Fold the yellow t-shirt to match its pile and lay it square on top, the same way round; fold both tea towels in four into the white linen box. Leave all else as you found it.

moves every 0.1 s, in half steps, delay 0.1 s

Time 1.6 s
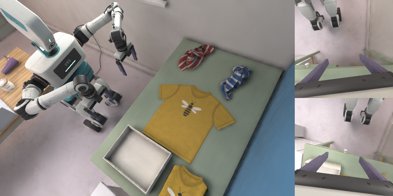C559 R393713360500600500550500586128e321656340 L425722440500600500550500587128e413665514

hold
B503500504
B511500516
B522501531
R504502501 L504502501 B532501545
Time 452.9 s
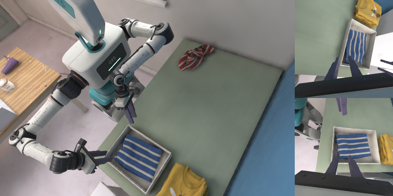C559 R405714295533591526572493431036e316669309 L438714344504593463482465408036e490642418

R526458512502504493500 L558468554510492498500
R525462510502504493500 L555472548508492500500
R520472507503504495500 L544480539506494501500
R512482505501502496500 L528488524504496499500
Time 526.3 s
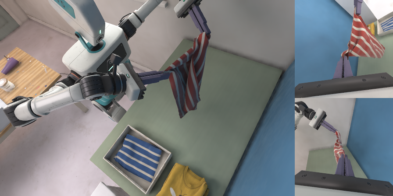C559 R491629345577548541547500412002e365614313 L532628386534543416432573510003e499641504

hold
hold
hold
hold
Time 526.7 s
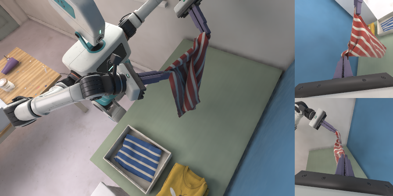C559 R491629345577548541547500412002e365614313 L532628386534543416432573510003e499641504

hold
hold
hold
hold
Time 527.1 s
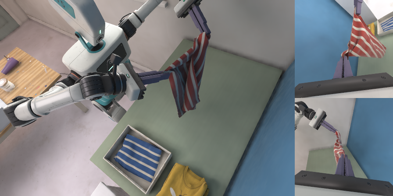C559 R491629345577548541547500412002e365614313 L532628386534543416432573510003e499641504

hold
hold
hold
hold
R500486492 L508508506501496504500
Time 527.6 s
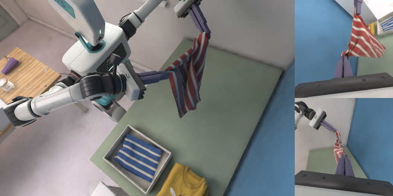C559 R491629345577548541547500412002e365614313 L532628386534543416432573510003e499641504

R502480491501500498500 L500512500497498511500
R504474493500498500500 L492518492494500518500
R507470496500496500500 L484524485491500523500
R510466498500496500500 L479528480488502526500
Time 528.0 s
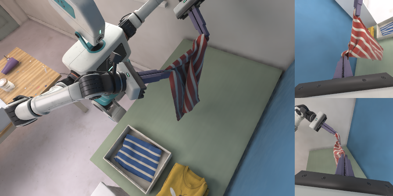C559 R492626344577549542548500412002e368613313 L530631384528542414425566507003e499643504

R510466500500496500500 L476530477488504528500
R511466502 L473534474490504527500e501510504
R511464502500498500500 L471538472490504527500
R509466502500496502500 L470540470488504528500
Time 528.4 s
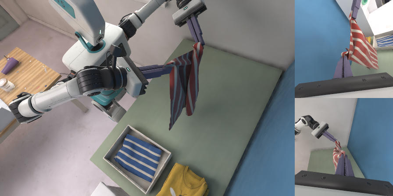C559 R494618344575549544550500414002e373611316 L524638378518539410413549504003e500647505

R508470500 L472542470490504527500
R506476501500498500500 L472540470492504527500
R502480500 L470536468492504525500
R500484500 L470536468492504525500
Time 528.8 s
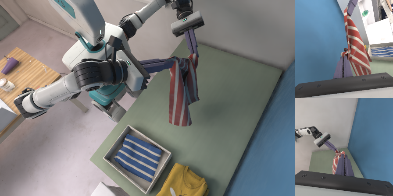C559 R495612344574550545552500415002e377610318 L518646372508534406405531503003e502650504

R500486500 L472534470494504524500
R500488500 L477528475496504519500
L483520481499504515533
L492514492
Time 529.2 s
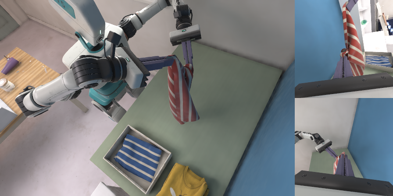C559 R495610344574550545552500415002e378610319 L512652365500530405401515505003e503652501

hold
L500506502
hold
R500500500500498500500
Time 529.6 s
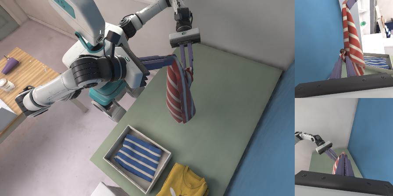C559 R495609344574550545552500414002e378610319 L512654365499531405401513506036e504652501

L500498502500500500500
L503498514498500500500
L505502528497502503500
L504508544497504505500
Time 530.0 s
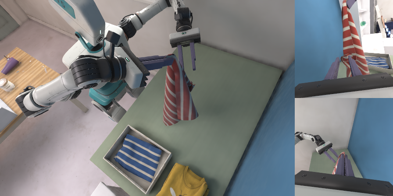C559 R495610344574550546552500415002e378610319 L512654367498530405401512506036e502654504

L507512554496504507500
L504516552494504508500
L503520547496504507500
L502526541498504507500
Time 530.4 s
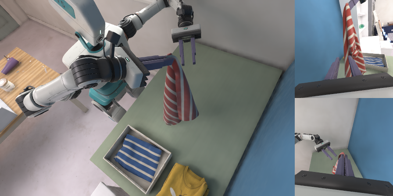C559 R495610344574550546553500415002e378610319 L513657378494526404401507508036e497660513

L501532539497502505500
L503540536497502505500
L502546533497504505500
L499554529497504505500
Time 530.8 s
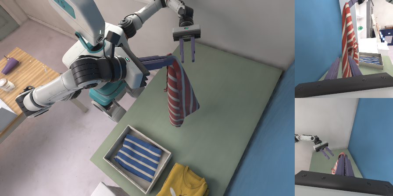C559 R495610344574550546552500415002e378610319 L514664386492523403401503510036e491664521

L498556525497502505500
L498548517497502505500
L500538510
L501522506
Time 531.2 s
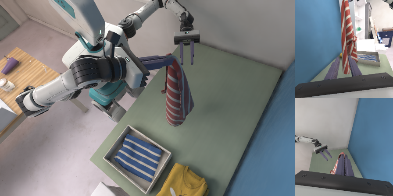C559 R495610344574550546552500415002e378610319 L513675391489520403401500511036e488666524

hold
hold
hold
hold
